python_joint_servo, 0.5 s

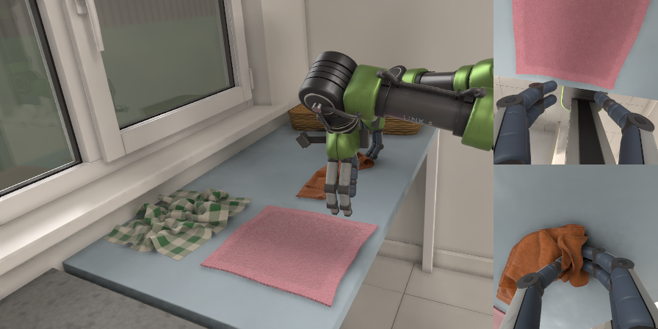R joints 30 -5 90 52 -73 96, 462 -311 800, 16 14 -98, -71 -67 -21, 12, tips 0 -15 146, 12 14 147, -12 14 147. L joints 0 -17 120 40 -97 102, 352 149 897, 0 0 -100, 8 -100 0, 56, tips 0 37 146, 12 -36 146, -12 -36 147. Torso joints 709. Base. Camera 126 782 1231, 53 -77 -35, -84 -53 -12
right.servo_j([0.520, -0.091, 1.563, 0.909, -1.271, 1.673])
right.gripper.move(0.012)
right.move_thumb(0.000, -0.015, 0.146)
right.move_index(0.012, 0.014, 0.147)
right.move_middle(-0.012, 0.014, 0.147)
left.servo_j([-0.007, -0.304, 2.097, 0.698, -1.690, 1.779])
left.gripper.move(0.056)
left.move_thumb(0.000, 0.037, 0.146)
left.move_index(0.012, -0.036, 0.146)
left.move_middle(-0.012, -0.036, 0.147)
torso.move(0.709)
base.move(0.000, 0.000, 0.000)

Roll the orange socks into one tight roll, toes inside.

right.servo_j([0.513, -0.090, 1.557, 0.910, -1.263, 1.675])
right.gripper.move(0.000)
right.move_thumb(0.000, -0.012, 0.145)
right.move_index(0.012, 0.005, 0.147)
right.move_middle(-0.012, 0.005, 0.147)
